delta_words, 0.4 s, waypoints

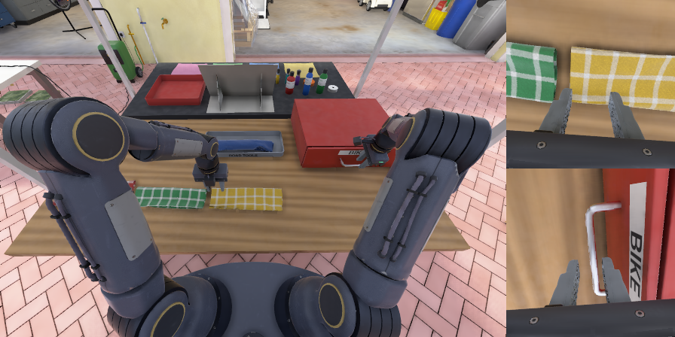R 448 592 500, 1 98 21, 0 -21 98, 26. L -144 606 385, 0 100 0, 100 0 0, 42. Base. Head 0 52. Camera 692, 0 78 62, 100 0 0

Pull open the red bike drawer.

R down 33 away 8 tipleft 1 L right 0
